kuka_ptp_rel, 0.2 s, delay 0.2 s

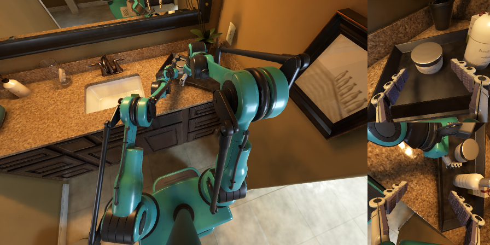R joints 7 22 120 4 68 137, 638 -240 1045, 37 1 -93, 53 -82 20, 97. L joints -23 67 125 30 32 146, 842 -244 947, 67 -58 -46, -65 -76 0, 100. Torso joints 173. Camera 38 -22 1662, 45 -14 -88, -31 -95 0

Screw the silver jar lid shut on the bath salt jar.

R: PTP_REL {A1 0.01, A2 0.08, A3 0.00, A4 0.01, A5 0.02, A6 -0.01}
L: PTP_REL {A1 0.55, A2 -3.84, A3 1.10, A4 0.70, A5 0.31, A6 -0.84}
